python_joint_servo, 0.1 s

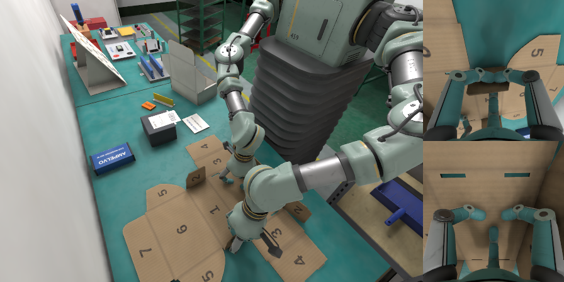R joints 68 -17 -102 52 -129 87 78, 461 167 0, 0 1 -100, -86 50 0, 30, tips 0 -23 131, 20 11 131, -20 12 131. L joints 85 41 -118 74 -108 59 51, 594 330 43, 18 0 -98, 85 50 15, 1, tips 0 8 133, 6 -2 132, -10 -6 133. Torso joints 411. Base. Camera 782 461 655, -39 -57 -72, -84 54 3
right.servo_j([1.194, -0.303, -1.782, 0.901, -2.247, 1.510, 1.365])
right.gripper.move(0.030)
right.move_thumb(0.000, -0.023, 0.131)
right.move_index(0.020, 0.011, 0.131)
right.move_middle(-0.020, 0.012, 0.131)
left.servo_j([1.491, 0.710, -2.064, 1.296, -1.878, 1.032, 0.893])
left.gripper.move(0.001)
left.move_thumb(0.000, 0.008, 0.133)
left.move_index(0.006, -0.002, 0.132)
left.move_middle(-0.010, -0.006, 0.133)
torso.move(0.411)
base.move(0.000, 0.000, 0.000)

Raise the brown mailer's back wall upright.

right.servo_j([1.171, -0.312, -1.787, 0.862, -2.246, 1.493, 1.347])
right.gripper.move(0.031)
right.move_thumb(0.000, -0.023, 0.134)
right.move_index(0.020, 0.012, 0.134)
right.move_middle(-0.021, 0.011, 0.134)
left.servo_j([1.497, 0.717, -2.067, 1.313, -1.887, 1.033, 0.903])
left.move_thumb(0.000, -0.005, 0.123)
left.move_index(-0.010, 0.006, 0.117)
left.move_middle(0.009, 0.005, 0.117)
